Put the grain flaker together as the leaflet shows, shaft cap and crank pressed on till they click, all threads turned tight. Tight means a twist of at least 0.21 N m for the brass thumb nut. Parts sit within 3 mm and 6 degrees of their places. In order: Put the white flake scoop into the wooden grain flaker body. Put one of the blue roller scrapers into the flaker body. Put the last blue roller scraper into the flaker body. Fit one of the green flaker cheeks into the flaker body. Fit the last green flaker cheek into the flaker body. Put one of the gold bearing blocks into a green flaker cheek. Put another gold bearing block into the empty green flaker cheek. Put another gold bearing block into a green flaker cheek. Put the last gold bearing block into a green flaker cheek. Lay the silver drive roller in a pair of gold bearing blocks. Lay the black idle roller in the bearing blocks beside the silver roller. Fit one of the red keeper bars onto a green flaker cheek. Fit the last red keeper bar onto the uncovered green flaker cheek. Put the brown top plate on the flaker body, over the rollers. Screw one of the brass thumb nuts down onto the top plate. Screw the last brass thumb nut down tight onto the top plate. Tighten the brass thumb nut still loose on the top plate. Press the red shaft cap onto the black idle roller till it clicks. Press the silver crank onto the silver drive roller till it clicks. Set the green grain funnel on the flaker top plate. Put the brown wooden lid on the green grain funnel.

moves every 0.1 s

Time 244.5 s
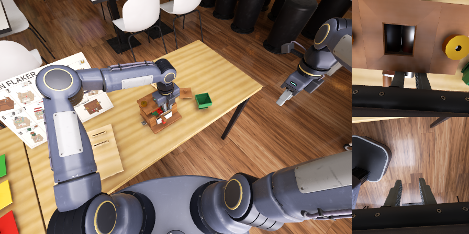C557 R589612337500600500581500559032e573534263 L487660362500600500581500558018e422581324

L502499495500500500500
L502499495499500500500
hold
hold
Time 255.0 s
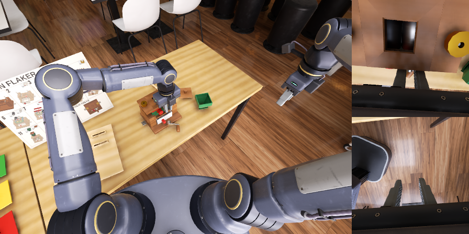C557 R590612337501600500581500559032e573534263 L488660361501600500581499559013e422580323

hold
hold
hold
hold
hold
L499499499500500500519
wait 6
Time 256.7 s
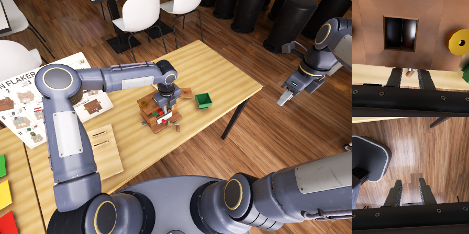C557 R590612337501600500581500559032e573534263 L489660360501600500580499559028e422580323

L512499482501503501500e505499501
L511504484502508502500
L510508487503513502500
L509511488504515502500
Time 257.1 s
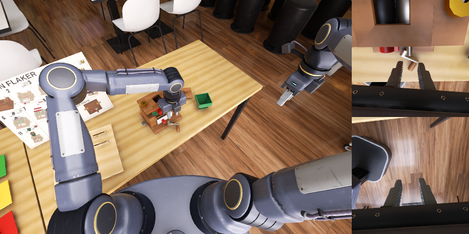C557 R590612337501600500581500559032e573534263 L494662354498600503588500548028e425579324

L508512489504516503500
L507512489504516504500
L508512489503516504500
L508511490503516504500
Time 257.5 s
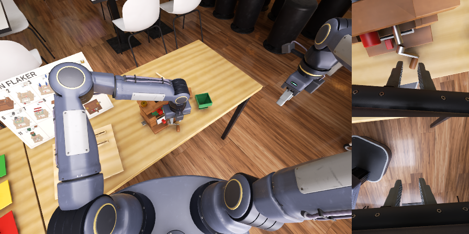C557 R590612337501600500581500559032e573534263 L497668349494599509596503527028e429580325

L507511490503515504500
L507511490503515504500e511506504
L506508492502511503500
L502504496501506501500
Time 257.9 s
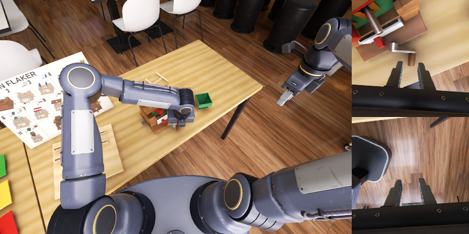C557 R590612337500600500581500559032e573534263 L500671346491599514599508509028e434582326

hold
L499499499500500500500
hold
hold
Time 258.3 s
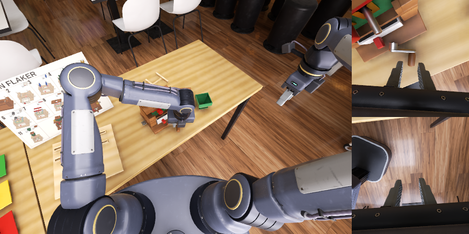C557 R590612337500600500581500559032e573534263 L500672346491599514599508508028e434582326

L499509499501500500500
L500518499502500500500
L500521499
L500518499501500501500
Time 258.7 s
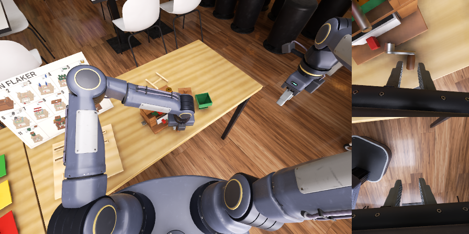C557 R590612337500600500581500559032e573534263 L500677346491598516599508508028e436584328

L499515499501500501500
L499510499
L499505499
hold
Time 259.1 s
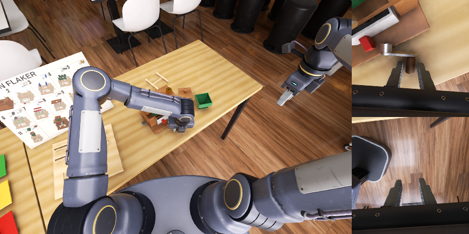C557 R590612337501600500581500559032e573534263 L500682346490598516599509508028e438586329

hold
L499499499500500499471
hold
hold
hold
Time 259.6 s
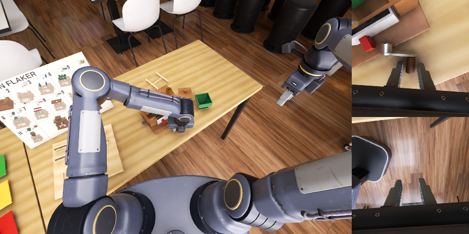C557 R590612337500600500581500559032e573534263 L500682346491598516599508508028e437586329

hold
hold
hold
hold
L499495499
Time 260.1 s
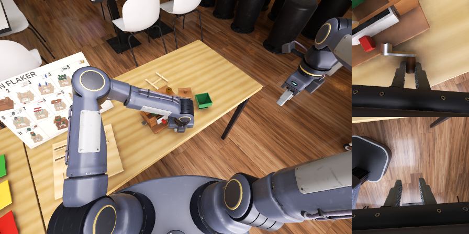C557 R590612337500600500581500559032e573534263 L500682346491598516599508508017e437586329

L499488499e497495498
L497475496501498500500e492488495
L494466493501495499500
L489470487501490497500
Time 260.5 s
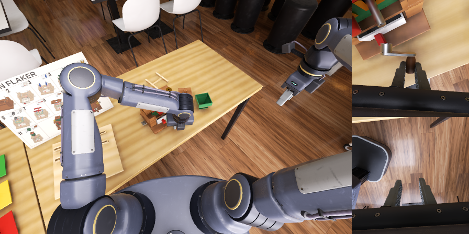C557 R590612337500600500581500559032e573534263 L499674345491598517599507512017e434581326

L485482482500486495500
L482494479500485495500
L482501479500484495500
L483506478500484495500
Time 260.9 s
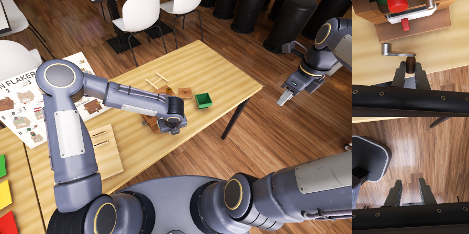C557 R590612337500600500581500559032e573534263 L491670336495599516593499535017e426575322

L483508479500484494500
L482509479500484494500e482499494
L483510480500484495500e484501495
L488514484500488497500e491505500
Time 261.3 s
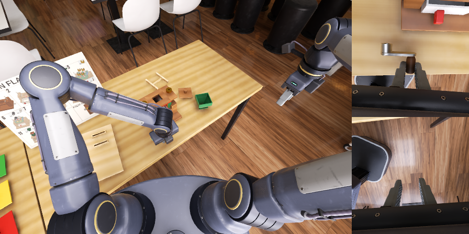C557 R590612337500600500581500559032e574533263 L485674328499599515583492556017e419574319

L492517489500492498500
L496511494
hold
hold
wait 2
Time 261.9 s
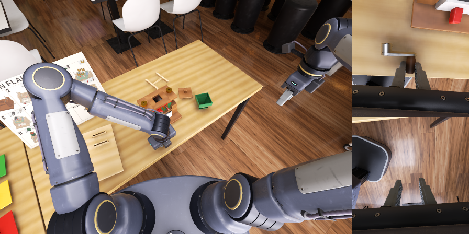C557 R590612337501600500581500559032e573534263 L483678326500599515580491560017e419576320

hold
L499500500
hold
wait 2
L500504499500500499500
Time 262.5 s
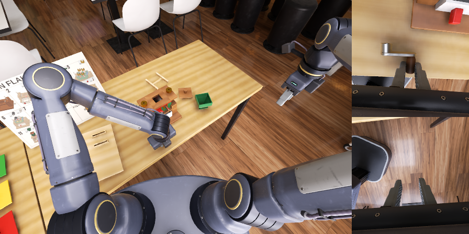C557 R590612337501600500581500559032e573534263 L483678326500599515580491560017e418577320

L500509499501500498500
L500510499
L500507498
L500503499
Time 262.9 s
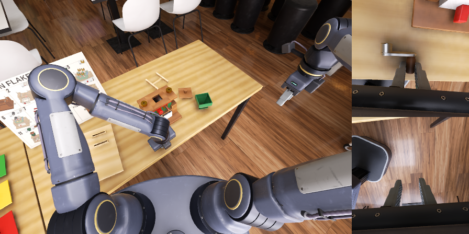C557 R590612337501600500581500559032e573534263 L483682326501599516580489560017e419579322

hold
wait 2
L500500499500500499510
L500499499500500499508
hold
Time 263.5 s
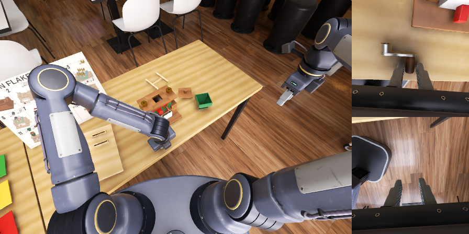C557 R590612337501600500581500559032e573534263 L483682326502599516579489560027e419579321

hold
L499498499
L499491499
L498484499499500500509
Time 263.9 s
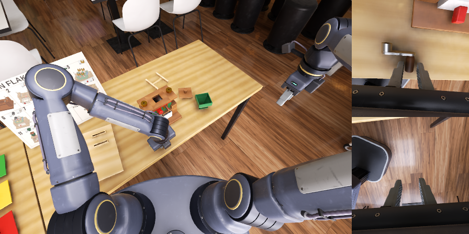C557 R590612337501600500581500559032e573534263 L483680326502599516579489560025e418578321

L492483500497500500500
L484487501495501501500
L475494501493501501500
L470499501491501501500e471504488
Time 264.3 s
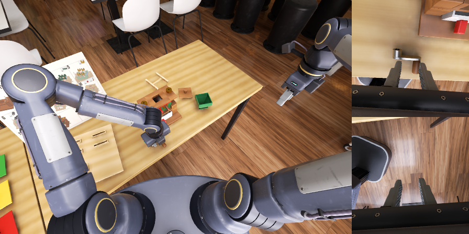C557 R590612337500600500581500559032e573534263 L475676326501600508580494559034e412574316

L472502501492500501500
L479502500494500500500
L489501499496500500500
hold
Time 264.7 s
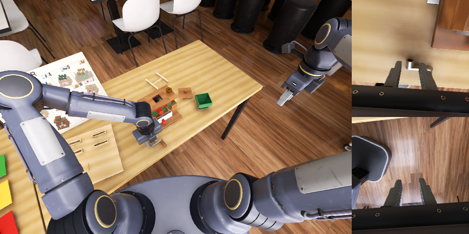C557 R590612337501600500581500559032e574534263 L469676327501600500580499560034e404576312

hold
hold
L499508499501501501500
L499516499
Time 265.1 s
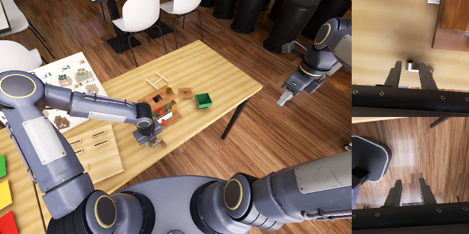C557 R590612337501600500581500559032e573534263 L468678327500600500581500559034e404576313

L499516499
L499511499
L500505499
L500502499
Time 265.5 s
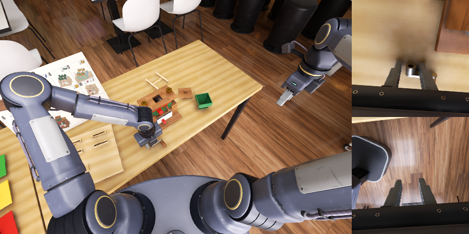C557 R590612337501600500581500559032e574534263 L468683327500600500581500559034e405579315

hold
L500499499500500500466
L500499499
hold
hold
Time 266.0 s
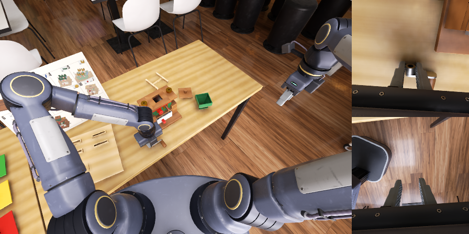C557 R590612337501600500581500559032e573534263 L468683327500600500581500559020e405580315

hold
hold
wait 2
R487506510504500503468 L500488500
R474513522509500507500 L502476502
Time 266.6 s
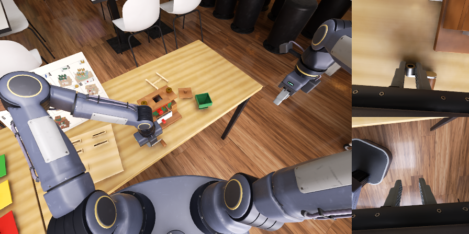C557 R586614340498600504581500559032e574534263 L468680327500600500581500559018e405578315

R465519531513500509500 L507471508e500487493
R461521536515500510500 L513472514e505492498
R458522538516500511500 L520476522e513498506
R457522537517500512500 L526479530e519502512
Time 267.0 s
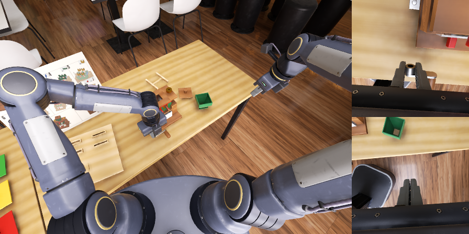C557 R570623355483595524581500559000e575534269 L475669335500600500581500559018e407574314

R456521532517500512500 L530482534e525506516
R456520526517499512500 L531484535e527507516
R455521520517499512500 L531484534e528508516
R457520514516500512500 L527486532
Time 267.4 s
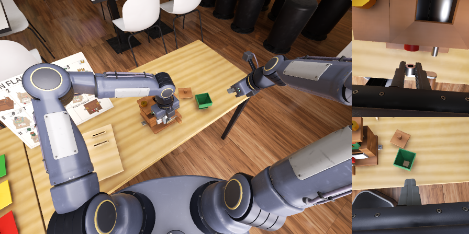C557 R553631365469585543580500560000e576536276 L486663348500600500581500559018e418577320

R463516506513500510500 L517490524
R471513500511500508500 L506495515
R475510498510500507500 L500497510
R478510497508500506500 L499497508
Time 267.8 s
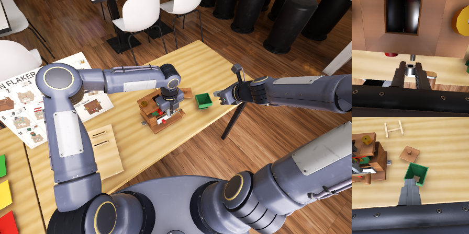C557 R540638367459572556580500559000e582540281 L491660356500600500581500559018e424579323

R481509496506500504500 L499498504
R484508493505500503500
R486505493505500503500e555548503
R487503493505500504500e552554503
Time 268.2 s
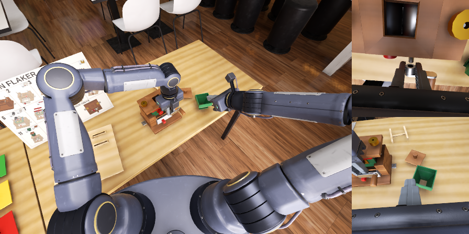C557 R533642365455565562581500559000e601555283 L491660357500600500581500559018e424579323

R488502495505500504500e541551504
R487502495505500503500
R484504493506500504500
R476509486508500506500e526566516
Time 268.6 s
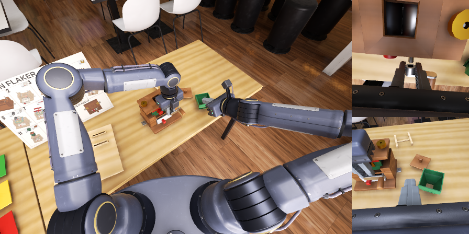C557 R528643363452558566581500559000e616576286 L491660357500600500581500559018e424579323

R468514480511500508500e521582523
R461516476514499509500e511591528
R456517473515499511500e497598531 Le500500500
R458516473514500510500e486594527
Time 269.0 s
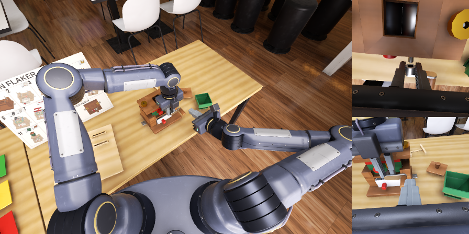C557 R511651352445536575580500559000e621613296 L491660357500600500581500559018e424579323

R465517476511500508500e480584515
R472518480507500505500e480569506
R480520485503500502500
R487515491
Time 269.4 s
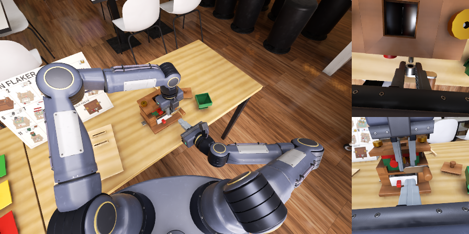C557 R501659345443526578581500559000e613642300 L491660357500600500581500559018e424579323

R494508495
hold
hold
R500499500
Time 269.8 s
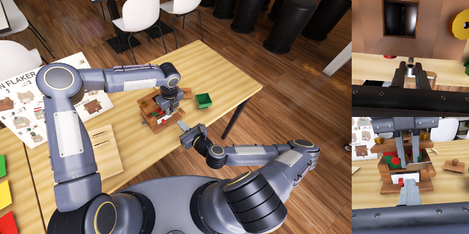C557 R500660344443526578581500559000e611645300 L491660357500600500581500559018e424579323

hold
R499499500 L499499500
R497499503 L498499501
R494499506 L497499503
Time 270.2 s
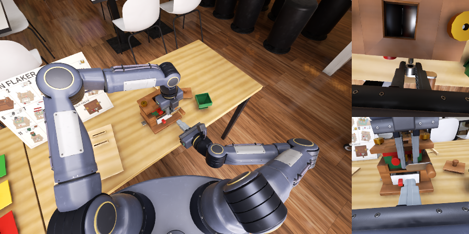C557 R499660346443526578581500559000e611644301 L490660358500600500581500559018e424579323

R493499508 L496499504
R493499507 L496499504
R493499507 L496499504
R494499507 L496499503
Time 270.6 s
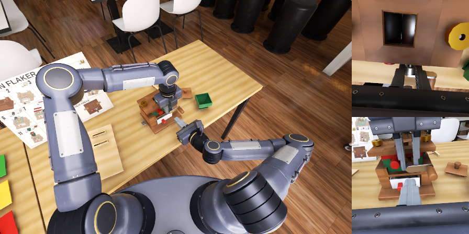C557 R497660349443526578581500559000e608644306 L489660360500600500581500559018e423579323

R494499508 L497500502
R493499508
R493499508e492504506
R494499506e494504505
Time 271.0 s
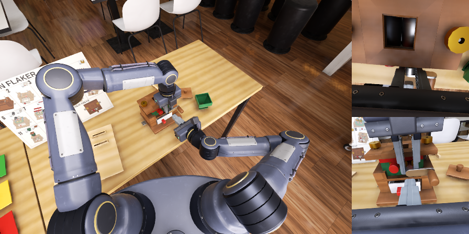C557 R494660352443526578581500559000e606644309 L489660360500600500581500559018e423580323

R496499503e496501504
Re498499502
hold
R500500499
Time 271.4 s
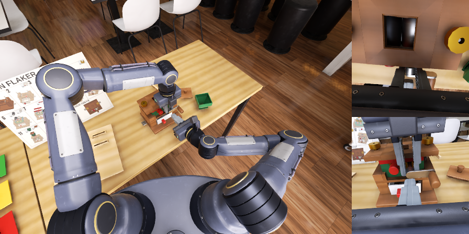C557 R493660353443526578581500559000e605644310 L489660360500600500581500559018e423580323

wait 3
R500500499
hold
hold
R499499500
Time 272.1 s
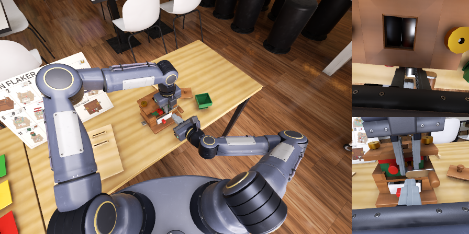C557 R494660353443526578581500559000e605644310 L489660360500600500581500559018e423580323

R497498503 L498499501
R494497506501501500500 L496499504
R492497508 L495499505
R492499508 L496499503
